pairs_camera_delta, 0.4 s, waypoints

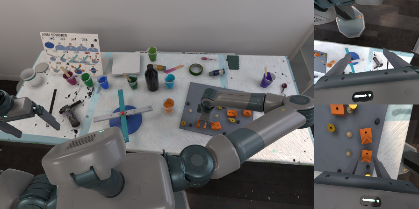R 264 100 1129, 7 51 85, -28 83 -48, 55. L -428 91 696, 7 51 86, -98 19 -3, 128. Base. Camera 1098, -7 -51 -86

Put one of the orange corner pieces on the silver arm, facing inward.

R: position x=+0 y=+17 z=+28 rotation rx=+0.2 ry=+0.0 rz=+0.0 | L: position x=+0 y=+0 z=+0 rotation rx=+0.1 ry=+0.0 rz=+0.0 | base forward=+0 left=+0 turn_left=+0.0
